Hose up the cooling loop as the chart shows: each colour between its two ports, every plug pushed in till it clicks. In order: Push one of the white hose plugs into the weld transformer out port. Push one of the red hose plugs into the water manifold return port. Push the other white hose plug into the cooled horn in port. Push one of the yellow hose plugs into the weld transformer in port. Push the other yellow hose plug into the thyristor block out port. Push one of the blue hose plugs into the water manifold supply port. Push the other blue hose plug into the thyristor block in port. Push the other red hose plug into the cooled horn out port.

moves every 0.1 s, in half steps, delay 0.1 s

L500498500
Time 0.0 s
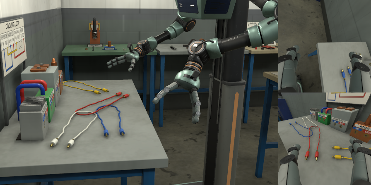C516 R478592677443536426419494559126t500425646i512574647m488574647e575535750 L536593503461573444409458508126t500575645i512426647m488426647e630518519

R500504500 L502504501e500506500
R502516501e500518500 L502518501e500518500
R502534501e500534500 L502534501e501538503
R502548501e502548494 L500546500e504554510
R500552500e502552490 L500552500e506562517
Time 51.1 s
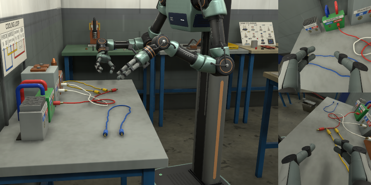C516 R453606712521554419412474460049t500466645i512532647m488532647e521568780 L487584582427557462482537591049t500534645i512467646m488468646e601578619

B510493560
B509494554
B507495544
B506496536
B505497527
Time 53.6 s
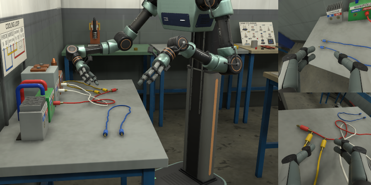C516 R441614675559560445458465416048t500466645i512532647m488532647e480564736 L510584563438557446461537584049t500534645i512467646m488468646e613578627

R513538490502500501500t500512500i500488500m500488500
R511540489t500504499i500497499m500497499
R507536492t500514496i500489497m500489497
R503526499500500500500t500504499i500497499m500497499
R504516501t500511497i500490498m500490498
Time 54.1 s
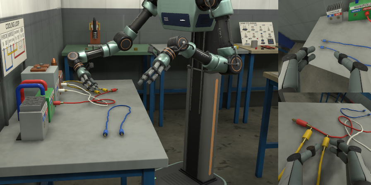C516 R443623673559560446458465416018t500483643i512518645m488518645e480564732 L510584563438557446461537584049t500534645i512467646m488468646e613578627

R502510501t500495502i500503501m500503501
Rt500493503i500503502m500503502
Rt500490505i500505502m500505502
Rt500489505
Rt500489504
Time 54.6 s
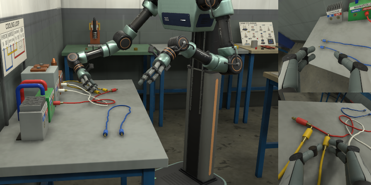C516 R443624673559560446459465416016t500486643i512518647m488518647e479562730 L510584563438557446461537584049t500534645i512467646m488468646e613578627

R504510501t500497502i500504500m500491500
Rt500499502m500479491
Rt500519494m500479491
Rm500481490
Rm500480488
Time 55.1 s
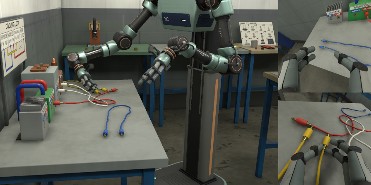C516 R443624673559560446459465416008t500490644i512522647m488507642e479562730 L510584564438557446461537584049t500534645i512467646m488468646e613578627

Rt500515494m500480488
hold
hold
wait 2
R501496498
R500480500
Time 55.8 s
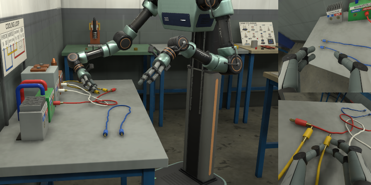C516 R443624673559560446459465416007t500491644i512523647m488508642e479563731 L510584564438557446461537584049t500534645i512467646m488468646e613578627

R500444500500502500500
R500416506500508500500
R490420515500528500500
R476444523500548500500m500480488
R465470529500562500500
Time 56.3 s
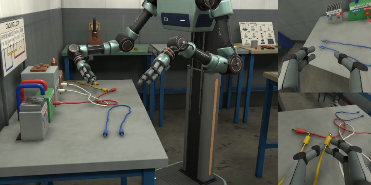C516 R441611674553561441451465420007t500491644i512523647m488508643e483566739 L510584563438557446461537584049t500534645i512467646m488468646e613578627

R460488531500568500500
R469496524500552500500
R484498513498532499500
R495498502
R500500500500504500500
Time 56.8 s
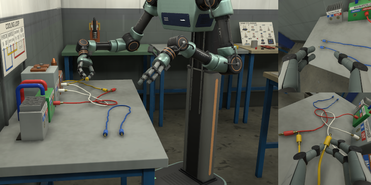C516 R432607679522562424421466450007t500492644i512523647m488508643e491568759 L510583564438557446461537584049t500534645i512467646m488468646e613578627

hold
hold
hold
B501504499
B504510495
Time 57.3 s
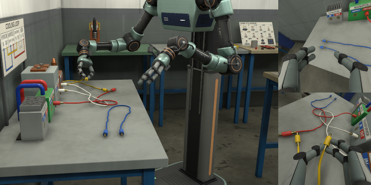C516 R432607679520561424420466451007t500492644i512523647m488508643e491568760 L510584563438557446461537584049t500534645i512467646m488468646e613578627

B507518491
B509526488
B511533485
R505496498 B514540481
R504496500 B517546477
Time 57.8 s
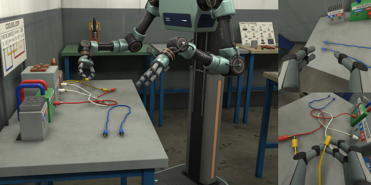C516 R434608674518561423418466454007t500492644i512523647m488508643e496568752 L508584556436557448464538585049t500534645i512467646m488468646e613578615

B519552474
B521556473
B523561471
B524563469
B524566467
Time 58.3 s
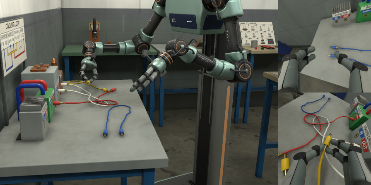C516 R439607659511561422414466462007t500492644i512523647m488508643e508568731 L501584534432557454472537588049t500534645i512467646m488468646e612578584

B526568466
B526569466
B527571466
B526569467
B526569466
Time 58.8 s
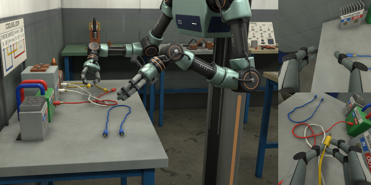C516 R443607639501562421410466472007t500492644i512523647m488508643e520568702 L489584507427557463483537591049t500534645i512467646m488468646e605578544

B524564468
B523561470
B522558472
B520555473
B518549476
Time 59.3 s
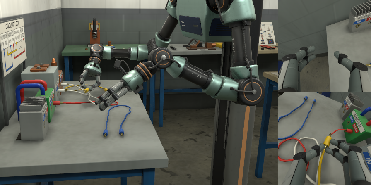C516 R444607619492562422408466483007t500492644i512523647m488508643e528568673 L475584483423557472494537593049t500534645i512467646m488468646e594578506

B515543479
B513537482
B510529485
B508522489
B505515493
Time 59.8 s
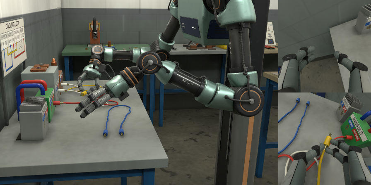C516 R444607606486562423407466489007t500492644i512523647m488508643e531568655 L465584469421557478501537593049t500534645i512467646m488468646e586578483

B503508497
hold
hold
hold
hold
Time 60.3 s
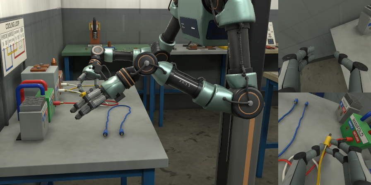C516 R444607604485562423406466491007t500492644i512523647m488508643e532568651 L463584466421557479502537593049t500534645i512467646m488468646e584578479

hold
R499498502500506500500
R497498507500516500500
R489498522502536501500
R481498531503556499500
